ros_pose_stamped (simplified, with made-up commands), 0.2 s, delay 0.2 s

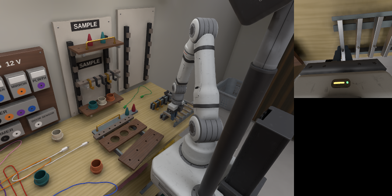R 353 -190 49, 0 0 -100, 9 -100 0, 11. Base. Camera -169 586 793, 59 -59 -55, -67 -74 8
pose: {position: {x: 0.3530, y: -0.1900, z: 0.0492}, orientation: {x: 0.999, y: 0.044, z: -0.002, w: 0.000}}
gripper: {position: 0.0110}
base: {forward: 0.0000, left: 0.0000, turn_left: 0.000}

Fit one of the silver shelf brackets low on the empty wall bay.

pose: {position: {x: 0.3773, y: -0.1882, z: 0.0898}, orientation: {x: 0.999, y: 0.044, z: -0.001, w: 0.001}}
gripper: {position: 0.0000}
